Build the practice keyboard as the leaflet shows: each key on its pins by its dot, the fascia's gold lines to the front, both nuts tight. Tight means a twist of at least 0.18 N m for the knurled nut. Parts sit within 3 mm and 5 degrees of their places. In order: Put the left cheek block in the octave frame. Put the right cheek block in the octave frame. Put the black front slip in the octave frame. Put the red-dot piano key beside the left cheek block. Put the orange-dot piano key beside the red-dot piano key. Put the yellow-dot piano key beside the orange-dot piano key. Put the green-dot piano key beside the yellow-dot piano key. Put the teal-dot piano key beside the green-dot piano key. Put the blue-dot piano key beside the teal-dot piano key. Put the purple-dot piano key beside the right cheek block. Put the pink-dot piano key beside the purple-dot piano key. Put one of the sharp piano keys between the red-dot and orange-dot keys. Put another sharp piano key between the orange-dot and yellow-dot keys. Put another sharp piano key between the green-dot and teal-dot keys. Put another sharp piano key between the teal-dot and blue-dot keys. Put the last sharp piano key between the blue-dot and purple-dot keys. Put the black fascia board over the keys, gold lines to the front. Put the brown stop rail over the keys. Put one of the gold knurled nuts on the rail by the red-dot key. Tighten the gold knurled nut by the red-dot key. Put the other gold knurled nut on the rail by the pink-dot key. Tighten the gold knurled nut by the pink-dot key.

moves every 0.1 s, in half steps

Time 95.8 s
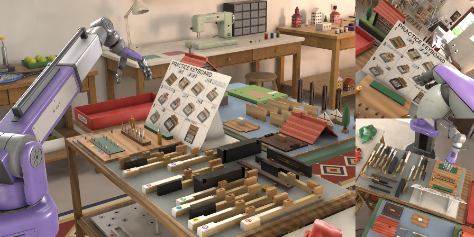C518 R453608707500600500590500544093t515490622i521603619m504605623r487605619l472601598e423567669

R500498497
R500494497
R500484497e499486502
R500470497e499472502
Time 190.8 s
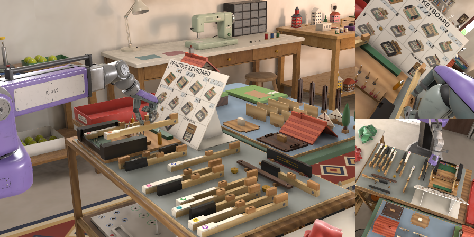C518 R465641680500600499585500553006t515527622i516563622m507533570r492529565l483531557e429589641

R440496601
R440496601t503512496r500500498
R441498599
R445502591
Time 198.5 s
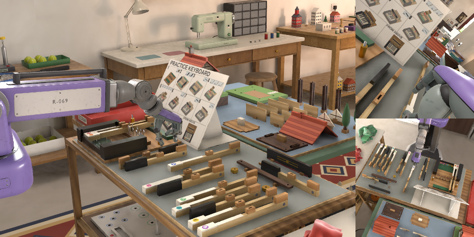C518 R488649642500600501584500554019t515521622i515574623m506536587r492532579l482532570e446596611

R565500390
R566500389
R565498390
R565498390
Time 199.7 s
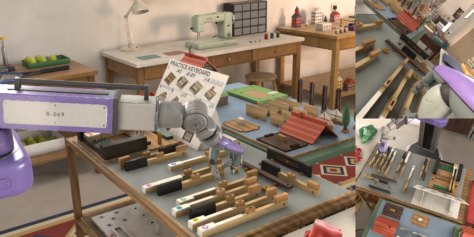C518 R531649573499600501584500554019t515521622i515574623m506536587r492532579l482532570e483596556

R553508412
R539518432
R523528459
R508526483
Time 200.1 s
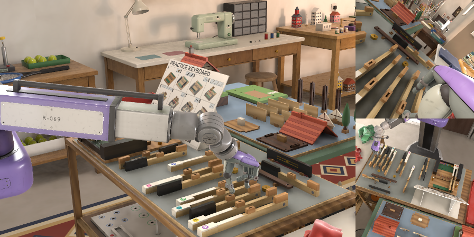C518 R538654561499600500584500554019t515521622i515574623m506536587r492532579l482532570e492600544

R501514496
hold
hold
hold
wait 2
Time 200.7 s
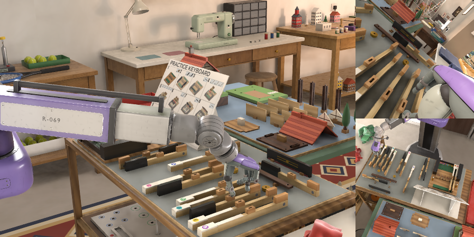C518 R538655560500600500584500554019t515521622i515574623m506536587r492532579l482532570e492601544

R499498502
hold
R497498500
hold
hold
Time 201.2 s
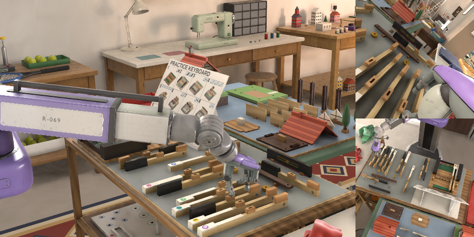C518 R538655561500600500584500554019t515521622i515574623m506536587r492532579l482532570e492601544

R498516499
R498534499
R500542500
R497538500
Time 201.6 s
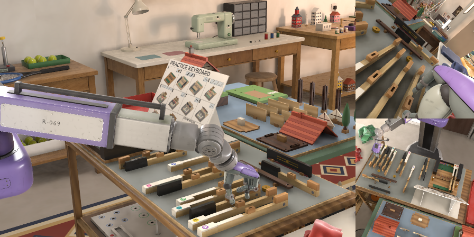C518 R538661561499600500584500554019t515521622i515574623m506536587r492532579l482532570e492606544

R497522500
hold
hold
Rt500501500i500495500
Rt500504500i500492499
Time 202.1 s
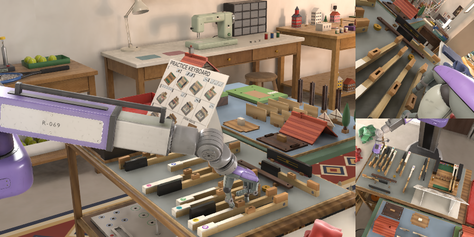C518 R538664561499600500584500554019t515521622i515573623m506536587r492532579l482532570e492609544

Ri500492499
Rt500505500i500494499
Rt500504500i500503500
Rt500504500
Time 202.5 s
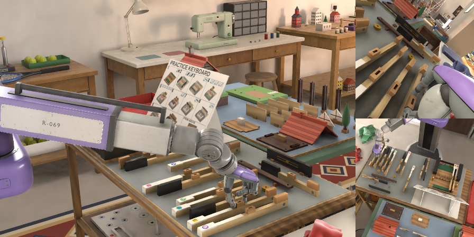C518 R538664561500600500584500554011t515525622i515566622m506536587r492532579l482532570e492609544

Rt500504500i500505501
Rt500505500i500504501
Rt500505500
Rt500505500
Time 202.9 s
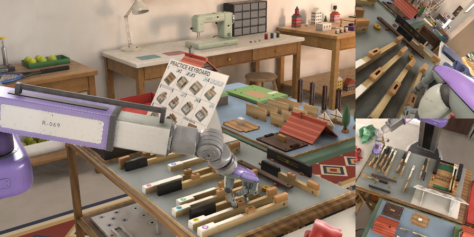C518 R538664561500600500584500554009t515530622i515572623m506536587r492532579l482532570e492609544

Rt500505500
Rt500505500
Rt500502500
Rt500503498i500490499m500500499r500499499
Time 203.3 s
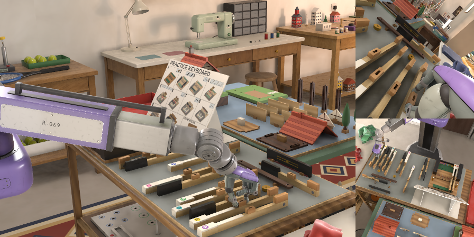C518 R538664561500600500584500554006t515534623i515573623m506536587r492532579l482532570e492609544

Rt500507497i501485498m500498496r500499496l501499497
Rt501511495i502483497l501499496
Rt502514495i502487498m500498496r500499496l502499496
Rm500498496r500499496l502499496
